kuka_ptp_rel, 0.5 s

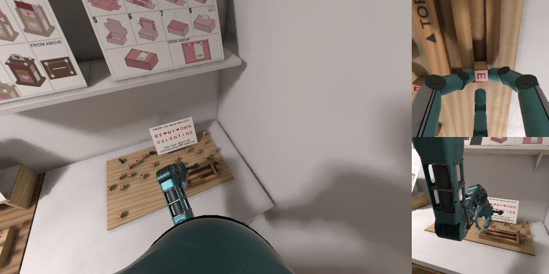R joints -32 6 104 -24 -77 -144, 431 169 60, 1 1 -100, -100 9 -1, 25, tips 0 -17 153, 18 10 153, -21 12 152. Torso joints 715. Base. Camera 107 7 825, 64 6 -76, 9 -100 0

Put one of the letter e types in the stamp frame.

PTP_REL {A1 0.02, A2 1.69, A3 -2.44, A4 0.54, A5 -1.38, A6 -0.47}
GRIP(9.7)
